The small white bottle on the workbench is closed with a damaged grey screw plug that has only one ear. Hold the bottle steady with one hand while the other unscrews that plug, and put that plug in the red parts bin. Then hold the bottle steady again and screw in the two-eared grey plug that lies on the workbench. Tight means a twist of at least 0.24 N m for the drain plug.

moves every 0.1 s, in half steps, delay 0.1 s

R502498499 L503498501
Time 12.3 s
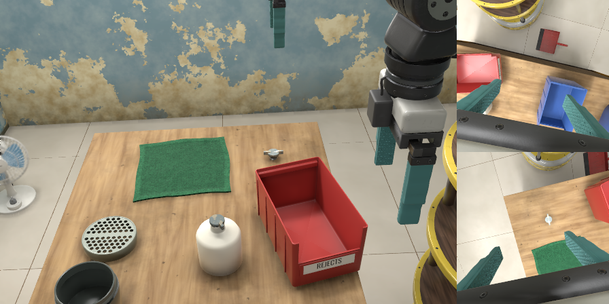C536 R524623538500600500500500400110e611542523 L551614382500600500500500400110e636530402

R501500493500502500500 L499502503501502502500
R499504485500508500495 L491506505502506504500
R494510467500516500500 L480512510506512508500
R488516446500522500489 L470518516511518512500
R481522429500528500500 L461524520513522516500
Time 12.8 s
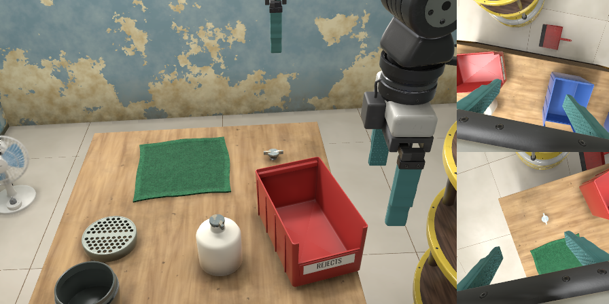C536 R522626531500600500489500401099e609543520 L547617385495600505491504400110e635531401

R479524421500534500495 L455526526514526518500
R480524418500536500500 L451528528516528519500
R479524416501536502495 L453528527516528519500
R477526417501536502500 L453528527515526519500
R479524416498536501495 L452526529515526519500
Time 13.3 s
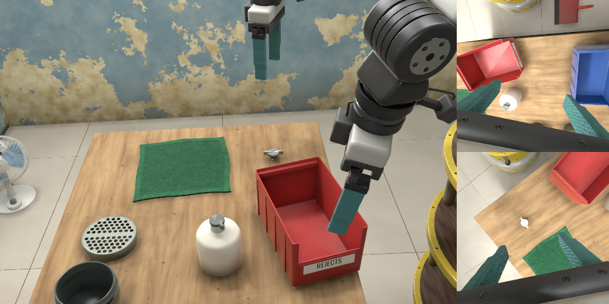C536 R516633508500600501457501410089e602546509 L533625392482596522465514408110e628534397

R479524416498536501500 L454528528515528519500
R478526419500536500495 L454528528515528519500
R478526419500536500500 L454526528516528519500
R479526416498536501495 L453526527516528519500
R479524416499536503500 L455526526515526519500
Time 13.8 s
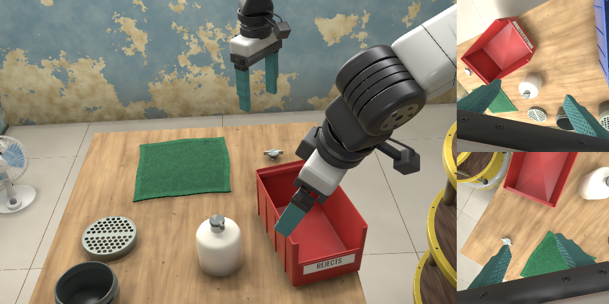C536 R509640485500600500429500430074e594552497 L520633400475588541439519423110e618542389

R478524419501536502495 L456524527515526519500
R478526419500536500500 L457524529516528519500
R478526419500536500495 L457526529516528519500
R480526418498536501500 L457526529515526519500
R480524418498536501495 L458526528515526519500
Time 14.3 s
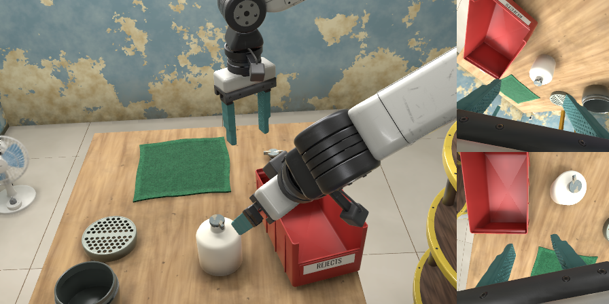C536 R502648460500600500408500462059e587562482 L506641408474574562417515447110e606555380

R479526421498536501500 L457524529516528519500
R477528422500536500500 L457526529516528519500
R478530435500536500500 L458526528515526519500
R477536456501536502500 L458526528515526519500
R477538473499534503500 L463530528515526517500
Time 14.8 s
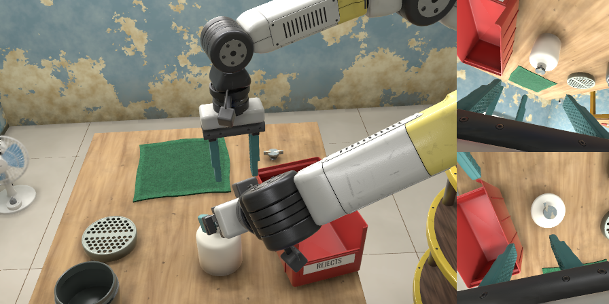C536 R495657442500600501400500495059e580579469 L493649415481560578404505472110e591576373

R477540487498532501500 L468538526515524517500
R484532495498526501500 L478552518514516513500
R490522498500516500500 L488568511511508508500
R498508501500508500500 L497562506506502503500
L501544502504498500500
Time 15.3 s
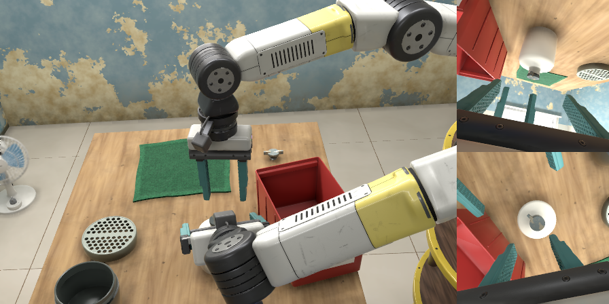C536 R491664440500600500401500512059e575591467 L489664418486551585401500483110e581599372

R504498503 L504520503503498501500
L503506501
hold
hold
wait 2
R506498503 L504498503
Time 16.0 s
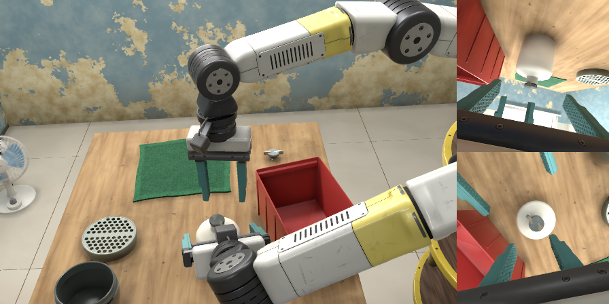C536 R491664440500600500401500513059e575592467 L489666418485550585402500483110e581601372

R509498504 L505496504
R509496504
hold
R505498504 L504498503
hold
hold
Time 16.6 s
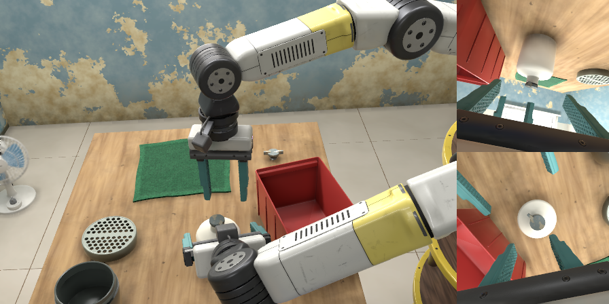C536 R491664441500600500401500512059e576590468 L489666418485550585402500483110e581600372

R504498503500498500500 L503502505
R504498503500494500500 L501512511
R504498503500494500500 L500530518
L500546527
R505500502 L498556535
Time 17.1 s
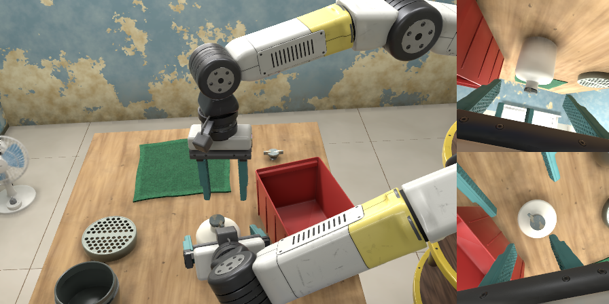C536 R491663441500600500400500509059e575590468 L489673422485550585402500483110e580604372

L496558540
L495554543
L496544545
L494536546
L494534546
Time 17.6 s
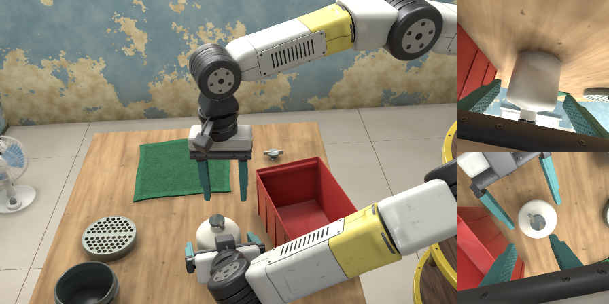C536 R491664441500600500400500509059e576590468 L487687433485550585402500483110e576612377

L496526540
L499518528
L501508515
hold
hold
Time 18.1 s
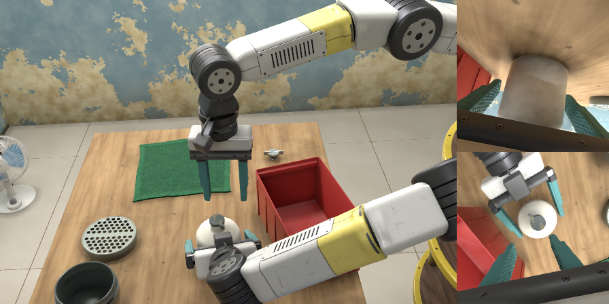C536 R491664441500600500400500509059e576590467 L486692439485550585402500483110e574615380

L503498501500500500473
hold
hold
hold
hold
hold
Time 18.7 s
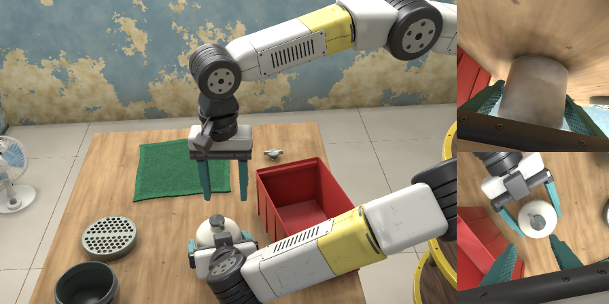C536 R491664441500600500400500509059e576590468 L486692439485550585402500483089e574615380

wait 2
L507496510500500500493
L514494518500500500504
L517494525
L520496526
L519498524
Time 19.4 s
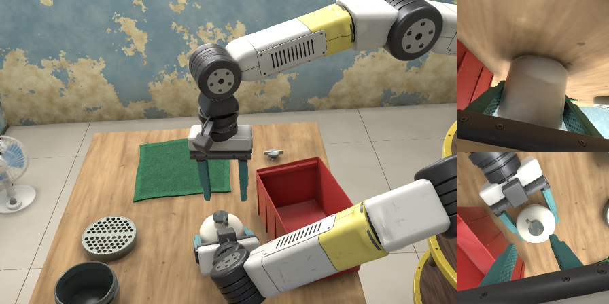C536 R491664441500600500400500509059e576590468 L489691444485550585402500483089e575612379

L515500519
L508500512
hold
hold
R504508503498498501496
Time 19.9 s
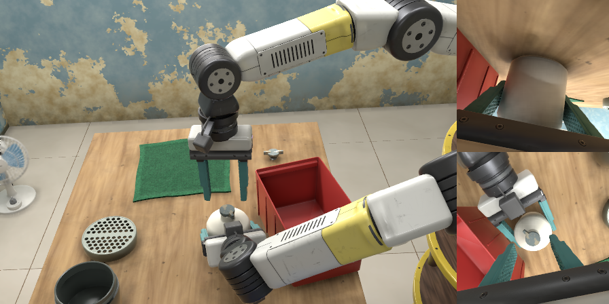C536 R491664441500600500400500509059e576590468 L490692446485550585402500483089e575610378

R505520504498498501490
R505530504
R504534503501500502487
R504530503
R504524503
